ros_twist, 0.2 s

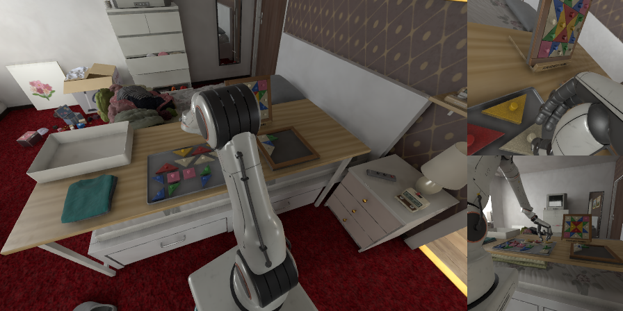R 661 -175 64, 1 -5 -100, 30 -95 5, 22, tips 22 45 177, 34 88 178, 9 88 178, -14 57 94, -30 55 85. Base. Camera 11 115 728, 60 -35 -72, -50 -86 0

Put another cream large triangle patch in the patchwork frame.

twist: {linear: {x: -0.001, y: 0.005, z: -0.004}, angular: {x: 0.00, y: 0.00, z: 0.03}}
gripper: {position: 0.022}
thumb: {thumb_x: 0.000, thumb_y: 0.000, thumb_z: 0.000}
index: {index_x: 0.000, index_y: 0.000, index_z: 0.000}
middle: {middle_x: 0.000, middle_y: 0.000, middle_z: 0.000}
ring: {ring_x: 0.000, ring_y: 0.000, ring_z: 0.000}
little: {little_x: 0.000, little_y: 0.000, little_z: 0.000}
cmd_vel: {linear: {x: 0.000, y: 0.000}, angular: {z: 0.00}}
